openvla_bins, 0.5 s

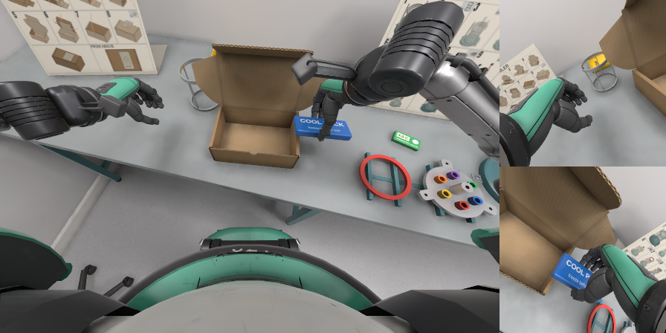R 164 -101 393, 3 53 85, 7 -85 53, 53, tips 14 10 124, 21 78 125, 4 79 125, -12 79 121, -27 89 109. L -244 -141 433, 18 19 97, -6 98 -18, 30, tips 15 -25 124, 21 -69 125, 4 -70 125, -12 -70 121, -28 -72 109. Base. Head 0 54. Camera 438, 0 -42 -91

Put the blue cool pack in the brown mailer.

33 120 139 162 134 125 103 128 128 128 128 128 128 128 128 128 128 128 128 128 128 128 128 128 128 128 128 128 78 128 128 128 128 128 128 128 128 128 128 128 128 128 128 128 128 128 128 128 128
